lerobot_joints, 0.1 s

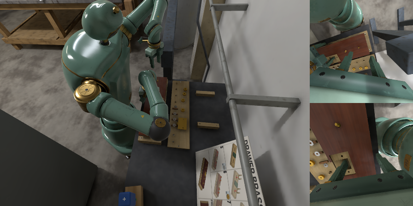R joints 96 22 -96 135 113 -107 58, 308 -55 75, -1 1 -100, -100 -1 1, 84. L joints 138 40 -103 141 142 -92 92, 321 137 217, 0 0 -100, 50 86 0, 50. Torso joints 220. Base. Camera 451 -567 811, -13 56 -82, 99 14 -6
{"right_j1.pos": 96.2, "right_j2.pos": 21.7, "right_j3.pos": -96.2, "right_j4.pos": 135.5, "right_j5.pos": 113.2, "right_j6.pos": -106.9, "right_j7.pos": 57.6, "right_grip.pos": 77, "left_j1.pos": 138.3, "left_j2.pos": 40.3, "left_j3.pos": -102.7, "left_j4.pos": 141.0, "left_j5.pos": 142.4, "left_j6.pos": -92.0, "left_j7.pos": 92.0, "left_grip.pos": 45, "t1.pos": 219.8, "forward.pos": 0.0, "left.pos": 0.0, "turn_left.pos": 0.0}

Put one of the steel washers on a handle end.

{"right_j1.pos": 96.9, "right_j2.pos": 21.7, "right_j3.pos": -97.1, "right_j4.pos": 135.5, "right_j5.pos": 112.6, "right_j6.pos": -105.5, "right_j7.pos": 57.1, "right_grip.pos": 77, "left_j1.pos": 138.2, "left_j2.pos": 40.4, "left_j3.pos": -102.7, "left_j4.pos": 141.0, "left_j5.pos": 142.4, "left_j6.pos": -92.0, "left_j7.pos": 91.9, "left_grip.pos": 45, "t1.pos": 222.3, "forward.pos": 0.0, "left.pos": 0.0, "turn_left.pos": 0.0}
